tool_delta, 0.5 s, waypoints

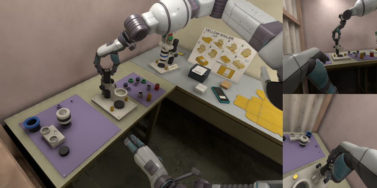R -112 451 664, -1 100 1, -100 -1 6, 26, tips 21 34 153, 33 81 154, 8 80 154. L 87 605 341, -5 73 68, 78 46 -43, 119, tips 21 14 152, 30 -130 154, 6 -130 154. Base. Camera 636, 8 65 75, 99 -13 0

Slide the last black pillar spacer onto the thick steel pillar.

R500500500500500502503t500498500i500501500m500501500 L500500500t500500500i500500500m500500500 B500500500
